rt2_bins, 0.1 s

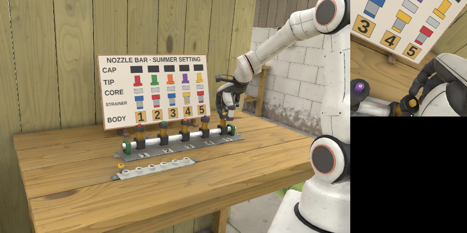R 522 -384 88, 0 -3 -100, 69 -72 2, 21, tips 24 37 154, 24 96 157, 9 62 105, -14 57 94, -30 56 84. Base. Camera 77 825 467, 48 -83 -29, -86 -51 5

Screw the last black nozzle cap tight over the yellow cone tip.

0 128 128 128 127 127 141 216 128 128 128 128 128 128 128 128 128 128 128 128 128 128 128 128 128 128
